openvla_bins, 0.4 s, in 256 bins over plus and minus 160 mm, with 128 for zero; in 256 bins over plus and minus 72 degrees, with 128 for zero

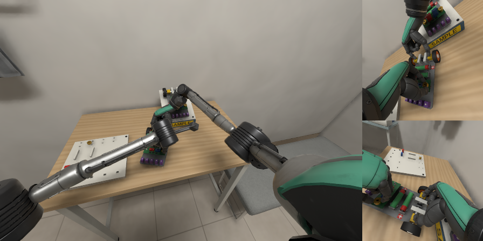R -100 46 643, -7 94 33, -99 -10 7, 36, tips 16 12 124, 15 83 125, 6 43 75, -10 40 66, -21 39 59. L -77 119 550, -3 77 64, 41 59 -69, 5, tips 15 -32 125, 15 -61 126, 6 -43 74, -10 -41 66, -21 -39 60. Base. Head -24 34. Camera 1345, 3 -78 -63

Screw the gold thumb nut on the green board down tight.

128 128 128 128 128 128 89 128 128 128 128 128 128 128 128 128 128 128 128 128 128 128 128 129 128 125 188 178 0 128 122 126 129 135 125 128 128 124 128 128 124 129 127 123 128 128 128 128 128
